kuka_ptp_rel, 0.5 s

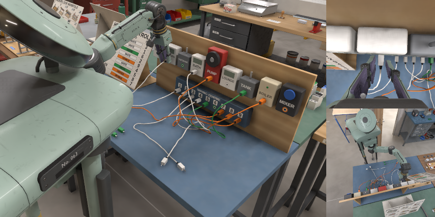R joints -40 114 76 58 -102 -94 -6, 888 56 1065, 33 -10 -94, -30 -95 0, 26. Torso joints 571. Base. Camera -258 -466 1558, 78 35 -52, 44 -90 5

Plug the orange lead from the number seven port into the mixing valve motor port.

PTP_REL {A1 -5.01, A2 1.74, A3 -2.53, A4 5.94, A5 -1.06, A6 -1.60, A7 -6.43}
